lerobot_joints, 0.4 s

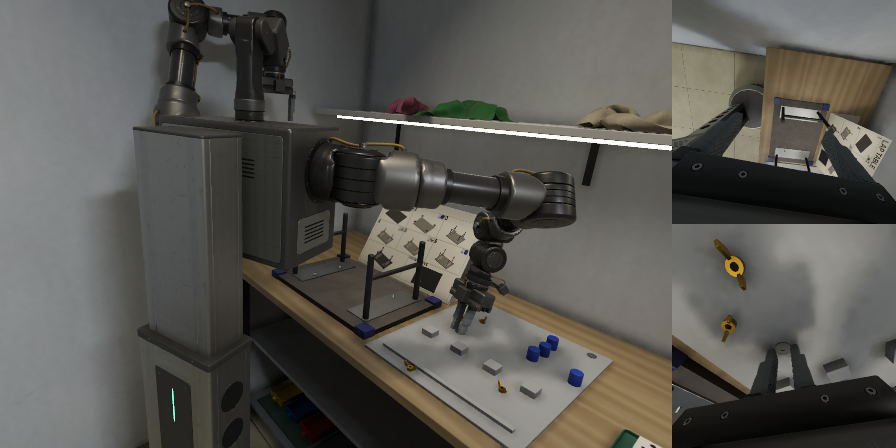R joints 86 60 -117 99 -65 9 -17, 396 -432 22, -22 16 -96, -58 -81 0, 19. L joints 160 21 -135 97 -76 60 31, 450 260 527, 0 0 -100, 90 -44 0, 110. Torso joints 760. Base. Camera -601 -594 573, 83 47 -29, 51 -86 6
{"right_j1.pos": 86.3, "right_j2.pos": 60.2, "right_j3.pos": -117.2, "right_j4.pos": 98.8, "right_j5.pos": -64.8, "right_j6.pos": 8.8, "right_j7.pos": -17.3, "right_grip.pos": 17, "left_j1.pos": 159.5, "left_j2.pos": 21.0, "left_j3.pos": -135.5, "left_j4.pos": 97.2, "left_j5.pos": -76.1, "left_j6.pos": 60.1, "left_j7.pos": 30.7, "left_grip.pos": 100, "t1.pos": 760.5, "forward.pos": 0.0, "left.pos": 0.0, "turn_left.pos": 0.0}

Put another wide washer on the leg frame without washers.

{"right_j1.pos": 94.4, "right_j2.pos": 58.8, "right_j3.pos": -116.7, "right_j4.pos": 108.0, "right_j5.pos": -72.5, "right_j6.pos": 8.5, "right_j7.pos": -16.9, "right_grip.pos": 0, "left_j1.pos": 159.4, "left_j2.pos": 21.2, "left_j3.pos": -135.5, "left_j4.pos": 97.4, "left_j5.pos": -76.0, "left_j6.pos": 59.9, "left_j7.pos": 30.7, "left_grip.pos": 100, "t1.pos": 761.4, "forward.pos": 0.0, "left.pos": 0.0, "turn_left.pos": 0.0}
